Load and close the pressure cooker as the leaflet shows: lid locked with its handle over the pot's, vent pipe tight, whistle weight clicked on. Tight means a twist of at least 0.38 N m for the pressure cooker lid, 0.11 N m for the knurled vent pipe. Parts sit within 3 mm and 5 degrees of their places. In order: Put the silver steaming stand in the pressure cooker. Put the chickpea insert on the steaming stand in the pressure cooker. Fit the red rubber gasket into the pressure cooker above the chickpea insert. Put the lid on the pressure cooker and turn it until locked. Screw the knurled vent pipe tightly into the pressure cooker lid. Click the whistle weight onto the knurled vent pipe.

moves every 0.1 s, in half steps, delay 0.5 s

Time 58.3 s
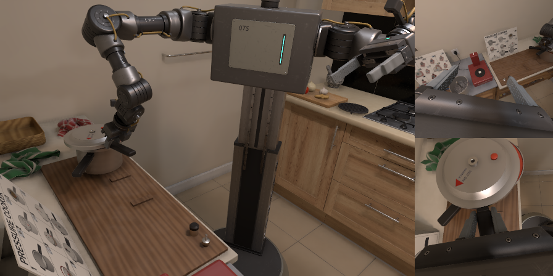C527 R416639507456582536563499577032e419534504 L576541410421551466480530593110e680538450

R500496500504500503500
hold
hold
hold
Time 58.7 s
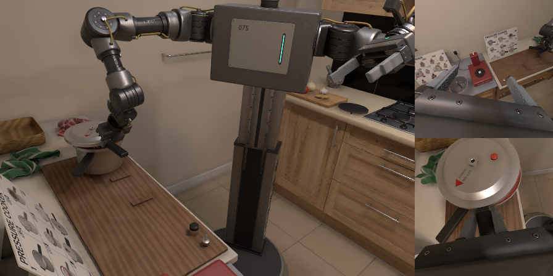C527 R411641512458580542570500571032e417536506 L576541410421551466480530593110e680538450

R510504510
R519510520500500500500
R520518522
R515520517
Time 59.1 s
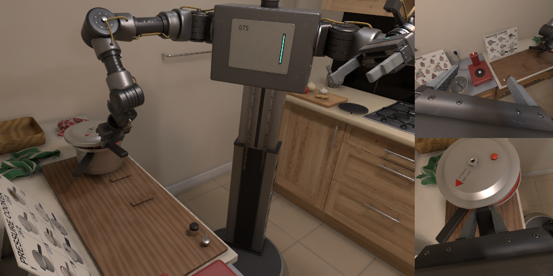C527 R411641512457580543570500571032e417536505 L576541410421551466480530593110e680538451

R508522510
R504520503
R500516498
R502514500
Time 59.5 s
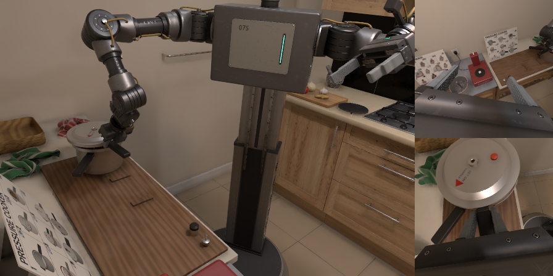C527 R413642513457580543570500571032e417537506 L576541410421551466480530593110e680538450

R502508500
hold
hold
hold
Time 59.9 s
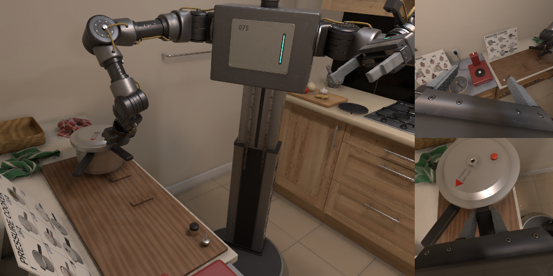C527 R415647516458580542570500571032e417541505 L576541410421551466480530593110e680538450

hold
R494498497500506500507
R491498492500512500500
R486498489500518500500
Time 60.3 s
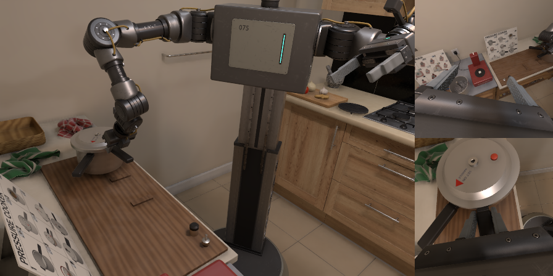C527 R415649515458580542570500571032e418543505 L576540410421551466480530593110e680538450

R482498486498522500500
R478498486494526497500
R475498483493530497500
R468498484493534495500
R466498484491538496500
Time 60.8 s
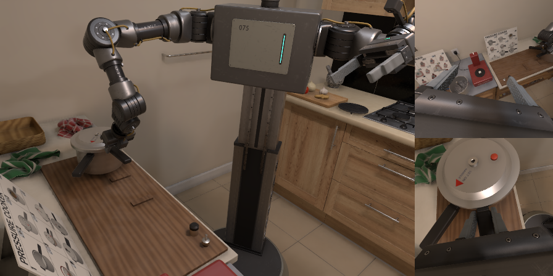C527 R414649514460580545574499567032e417543505 L577541410421551466480530593110e680538451

R464498487489538496500
R463498489491536496500
R465498493490536498500e482508533
R464498495492536499500
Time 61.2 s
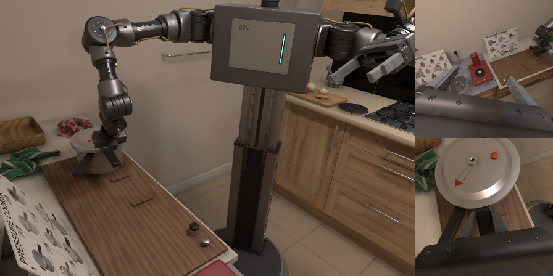C527 R409649511471582549586500552032e415542508 L576541410421551466480530593110e680538451

R468498498494532499500
R471498501498528500500
R477496502500520502500
R483496503500516502500
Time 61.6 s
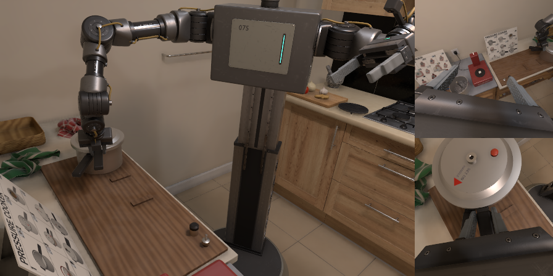C527 R402649508486586549596499528032e412543513 L576541410421551466480530593110e680538451

R485496503500514502500
R485496503500514500500
R487496504500512500500
R489496504500510500500
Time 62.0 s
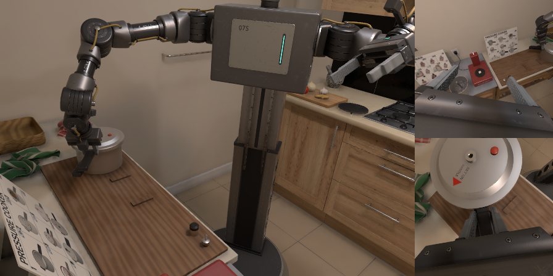C527 R397649507496588548600500509032e410545516 L576541410421551466480530593110e680538450

hold
hold
hold
R502500502500502500514
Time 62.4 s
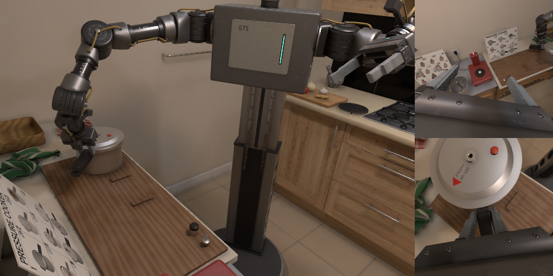C527 R393649507502588547600500497032e410547516 L576541410421551466480530593110e680538450

R502500502500502500512
hold
hold
hold
hold
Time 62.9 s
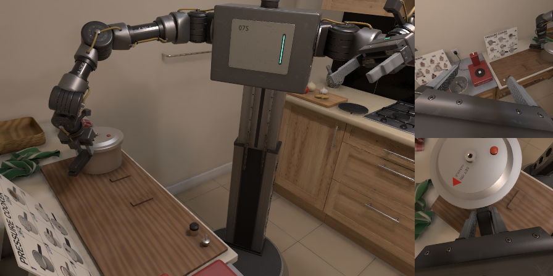C527 R392649507503588547600500494032e410547516 L576541410421551466480530593110e680538450

hold
R500498500
hold
hold
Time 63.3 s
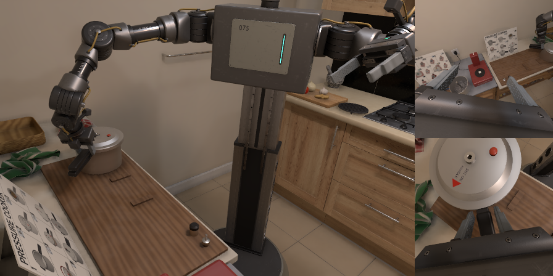C527 R392649508503588547600500494044e410547516 L577540411421551466480530593110e680538450

hold
R499476494
R503454484496500499500
R523444466486494501500
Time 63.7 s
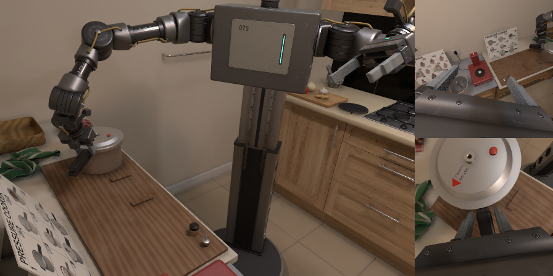C527 R392649507503588547600500494044e410548516 L576541410421551466480530593110e680538450

R544454451475488503500
R557472446469482504500
R556490450467478502500
R553502455469474502500e484482534
R549508458471472503500
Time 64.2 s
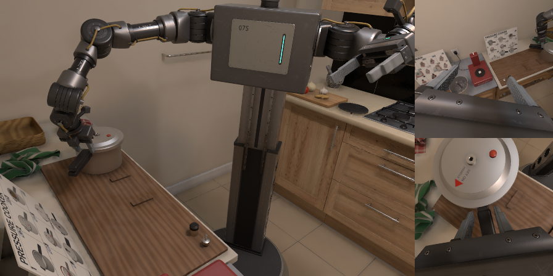C527 R392645506503589546600499494044e410544517 L576541410421551466480530593110e680538450

R546510462473472503500e487506526
R546508462473470503500e489518526
R546508462473470505500e490516521
R546508462472468507500e493510513
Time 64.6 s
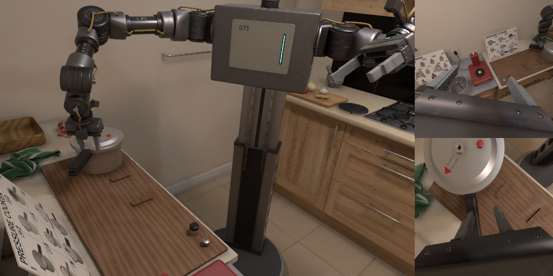C527 R401639497498595531600502503044e405536525 L577541410421551466480530593110e680538450

R546508462474468507500
R546508462476468510500
R548508460478468510500
R550508461477468512500
